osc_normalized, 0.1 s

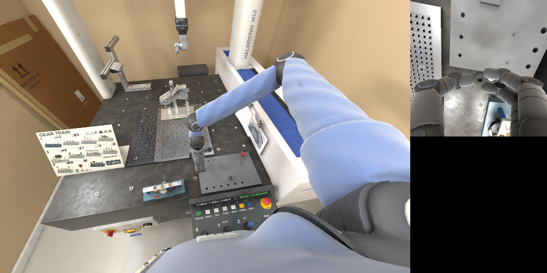R 590 -119 61, 1 0 -100, -100 2 -1, 14, tips 0 -19 158, 15 18 160, -15 15 159. Base. Camera 133 -29 873, 63 -18 -75, -28 -96 0

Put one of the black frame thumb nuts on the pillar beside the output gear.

[-0.024, 0.049, 0.022, 0.004, 0.004, 0.108, 1.00, 0.000, 0.000, 0.000, 0.000, 0.000, 0.000, 0.000, 0.000, 0.000, 0.000, 0.000, 0.000]
